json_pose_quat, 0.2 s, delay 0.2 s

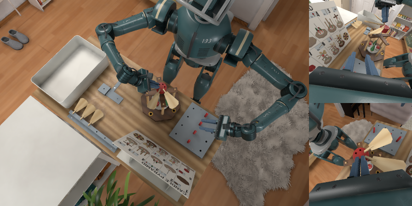R 385 -70 1089, -41 55 -73, 81 59 -1, 5. L 454 228 1069, 14 -87 -47, -99 -17 1, 29. Base. Camera 801 152 2078, -31 -17 -94, -48 88 -1
{"right": {"position": [0.385, -0.070, 1.089], "rotation": [0.332, -0.423, -0.827, -0.164], "gripper": 0.005}, "left": {"position": [0.454, 0.228, 1.069], "rotation": [0.333, 0.657, -0.553, 0.390], "gripper": 0.029}, "base": [0.000, 0.000, 0.000]}

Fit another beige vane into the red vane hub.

{"right": {"position": [0.390, -0.065, 1.084], "rotation": [0.350, -0.314, -0.874, -0.121], "gripper": 0.000}}
